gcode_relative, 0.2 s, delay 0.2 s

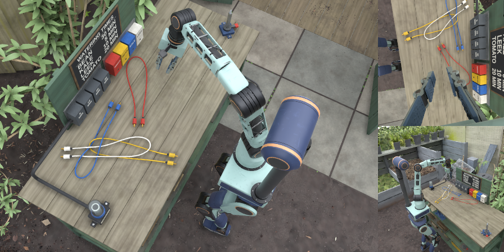R 491 -66 451, 19 13 -97, 96 17 21, 31. Base. Camera 65 707 1777, 15 -40 -90, -89 -46 6

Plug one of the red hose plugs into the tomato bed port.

G91 G1 X19.7 Y5.7 Z-45.1 A3.9 B3.6 C3.2 S30.9
